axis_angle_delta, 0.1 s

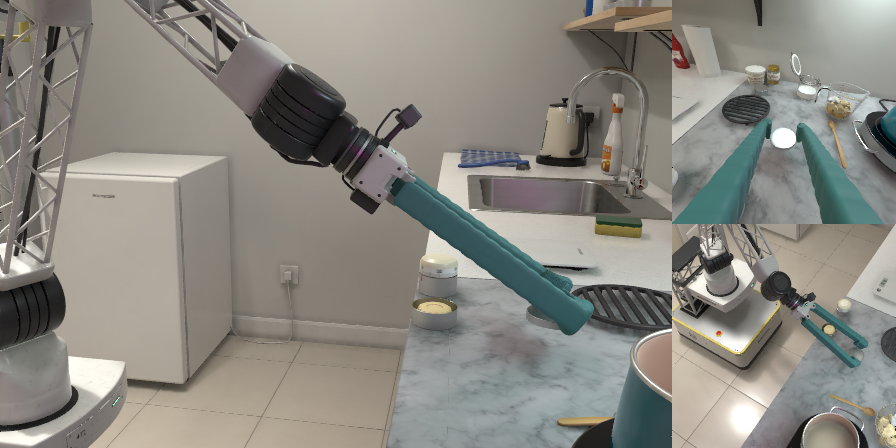R 1054 -263 76, 82 9 -57, 12 -99 1, 67. Camera 913 -1105 374, -17 95 -24, 98 18 1

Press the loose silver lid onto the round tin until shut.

position: -5.0 2.6 -0.1; rotation: -0.01 0.93 0.38 3.3; gripper: 5.6
